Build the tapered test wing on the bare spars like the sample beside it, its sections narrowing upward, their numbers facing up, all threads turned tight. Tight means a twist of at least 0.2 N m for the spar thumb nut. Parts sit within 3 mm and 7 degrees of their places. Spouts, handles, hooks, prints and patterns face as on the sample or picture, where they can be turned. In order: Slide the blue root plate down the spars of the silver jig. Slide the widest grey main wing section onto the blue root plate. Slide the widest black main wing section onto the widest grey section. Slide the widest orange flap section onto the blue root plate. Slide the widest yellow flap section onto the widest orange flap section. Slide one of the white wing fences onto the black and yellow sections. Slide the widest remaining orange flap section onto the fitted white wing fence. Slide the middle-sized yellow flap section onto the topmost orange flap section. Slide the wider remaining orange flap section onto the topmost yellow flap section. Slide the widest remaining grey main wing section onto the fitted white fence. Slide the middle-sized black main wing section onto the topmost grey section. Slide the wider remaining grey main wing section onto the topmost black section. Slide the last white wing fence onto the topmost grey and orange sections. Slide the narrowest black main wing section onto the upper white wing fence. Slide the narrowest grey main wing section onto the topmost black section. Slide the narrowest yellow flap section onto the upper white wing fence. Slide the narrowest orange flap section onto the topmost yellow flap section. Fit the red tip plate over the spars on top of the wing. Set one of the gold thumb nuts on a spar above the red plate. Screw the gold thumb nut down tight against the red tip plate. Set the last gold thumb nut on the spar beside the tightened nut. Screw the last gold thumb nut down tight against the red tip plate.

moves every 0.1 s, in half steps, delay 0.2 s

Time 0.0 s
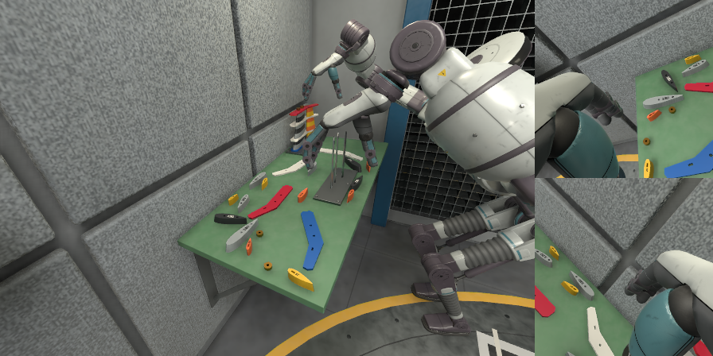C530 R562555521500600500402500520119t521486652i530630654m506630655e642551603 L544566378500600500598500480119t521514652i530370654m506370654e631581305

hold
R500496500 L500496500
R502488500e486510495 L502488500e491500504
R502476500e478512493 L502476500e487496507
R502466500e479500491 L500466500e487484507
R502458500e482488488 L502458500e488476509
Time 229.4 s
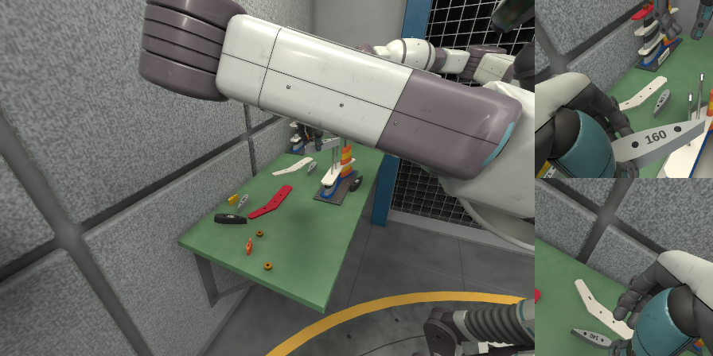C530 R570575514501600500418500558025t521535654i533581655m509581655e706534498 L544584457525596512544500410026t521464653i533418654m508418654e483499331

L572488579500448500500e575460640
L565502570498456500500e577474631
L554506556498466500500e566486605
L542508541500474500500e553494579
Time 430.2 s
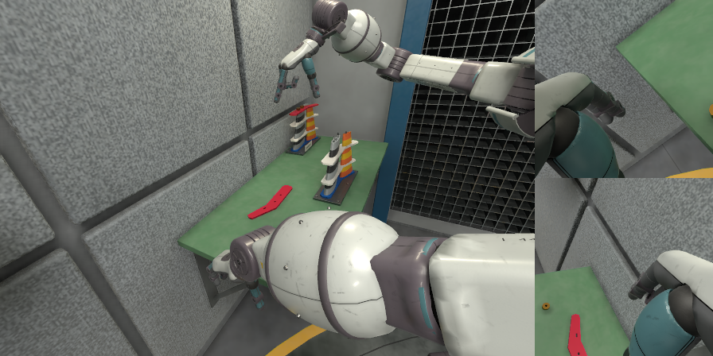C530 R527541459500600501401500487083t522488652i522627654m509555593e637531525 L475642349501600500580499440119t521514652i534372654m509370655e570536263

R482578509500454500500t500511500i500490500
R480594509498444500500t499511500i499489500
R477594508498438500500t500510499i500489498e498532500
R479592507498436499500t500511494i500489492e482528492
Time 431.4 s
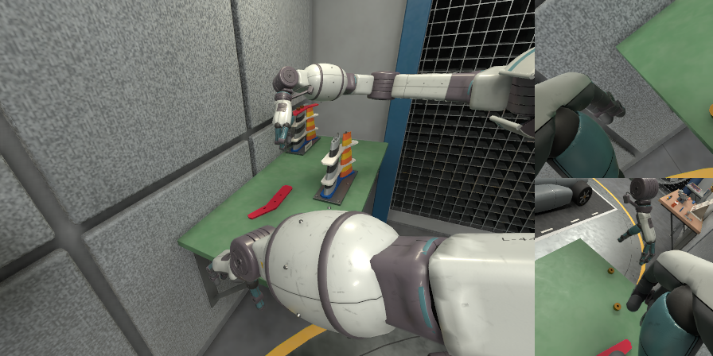C530 R516590464500600500474500403034t523520640i523595640m509555593e624551518 L475642349501600500580499440119t521514652i534372654m509370655e570536263

R481582505502436500500
R479582507502436500500
R481588507504436499500
R479588505504436501500
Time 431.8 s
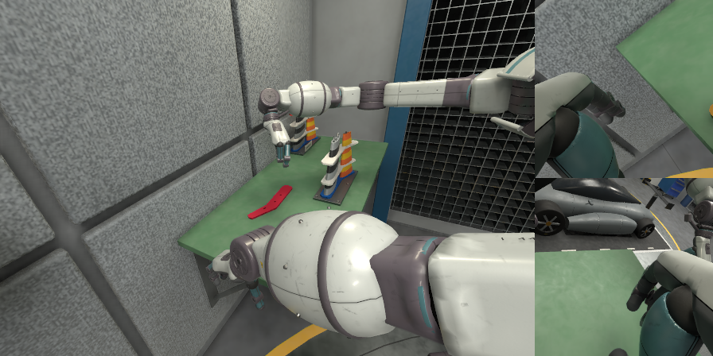C530 R512607465500600498522499402034t523520639i523596641m509555593e609558507 L475641349501600500580499440119t521514652i534372654m509370655e570536263

R479588505504436501500e432518418
R481586507504440501500e436516419
R481580507504448501500e445516421
R485564506504460501500
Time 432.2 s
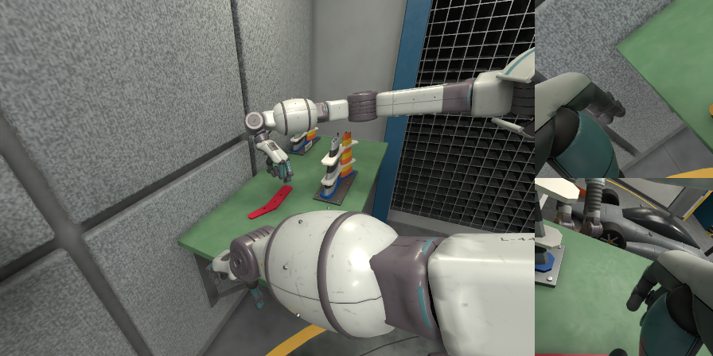C530 R507627467500600498564499424034t523520639i523596641m509555593e594564490 L475642349501600500580499440119t521514652i534372654m509370655e570536263

R489546505504470501500
R493530504504482501500
R495516503504490501500
hold
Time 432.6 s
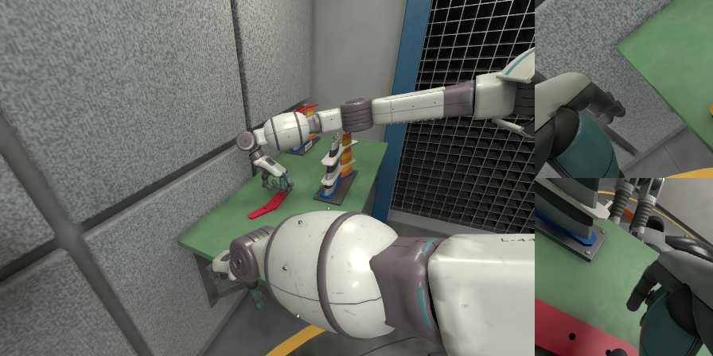C530 R504641468500600498585499447034t523520639i523596641m509555593e585568476 L475642349501600500580499440119t521514652i534372654m509370655e570536263

hold
R500500500
hold
hold
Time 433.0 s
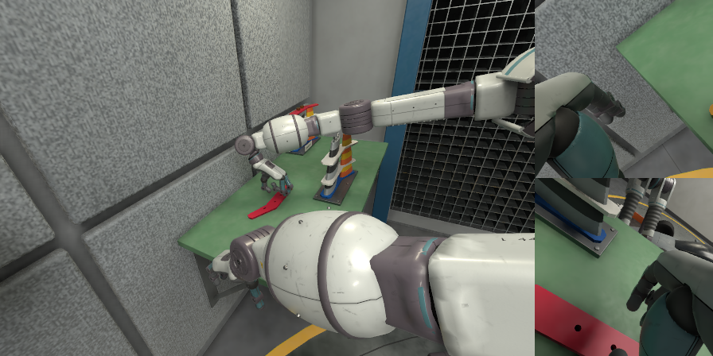C530 R503643468500600500587500451034t523520639i523596641m509555593e584568474 L475642349501600500580499440119t521514652i534372654m509370655e570536263

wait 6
R500510506
R497522511500498500500
R497538511
R496546507
R499536504
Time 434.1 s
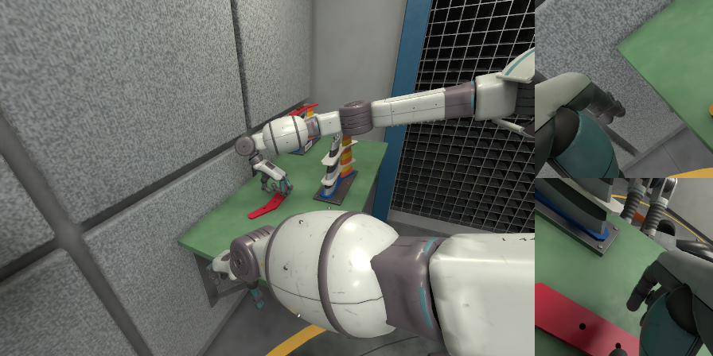C530 R503646470500600500587500452034t523520639i523596641m509555593e583569472 L475642349501600500580499440119t521514652i534372654m509370655e570536263

R500518500
R500506502
hold
hold
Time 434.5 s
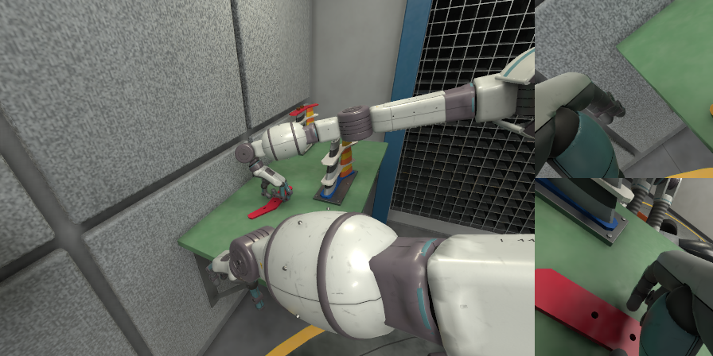C530 R503653471500600500588500452034t523520639i523596641m509555593e582572467 L475642349501600500580499440119t521514652i534372654m509370655e570536263

hold
hold
hold
hold
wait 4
